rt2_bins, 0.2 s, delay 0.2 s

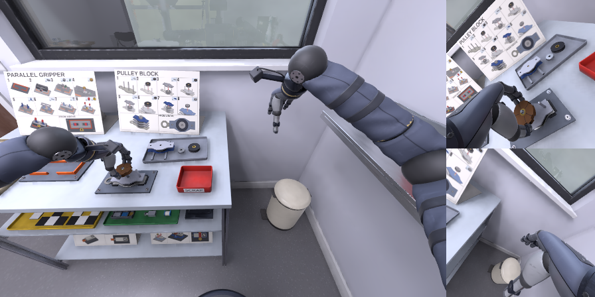R 619 -112 203, 0 0 -100, 100 0 0, 96, tips 15 -12 123, 21 106 124, 4 106 125, -13 107 122, -28 104 102. L 457 389 79, 0 0 -100, -99 -13 0, 47, tips 15 -13 124, 24 -76 126, 6 -75 126, -10 -40 60, -21 -40 55. Base. Camera 134 9 488, 74 8 -66, 11 -99 0

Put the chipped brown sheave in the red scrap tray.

0 128 128 128 128 128 128 0 128 128 128 128 128 128 128 128 128 128 128 128 128 128 128 128 128 132 128 128 128 169 128 128 128 128 128 128 128 128 128 128 127 127 128 127 127 128 128 128
